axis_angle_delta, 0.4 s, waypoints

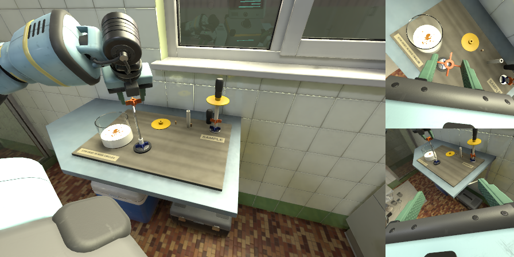R 434 -57 288, 22 89 -39, 98 -21 5, 110. L 443 504 220, 24 51 -82, 91 -42 0, 47. Base. Camera 214 58 432, 62 54 -58, 66 -75 0

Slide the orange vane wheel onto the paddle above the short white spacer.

right position: 0.0 0.0 0.0
left position: -0.1 0.8 -0.5; rotation: 0.92 -0.39 0.00 1.5; gripper: 4.6
base: 0.0 0.0 0.0
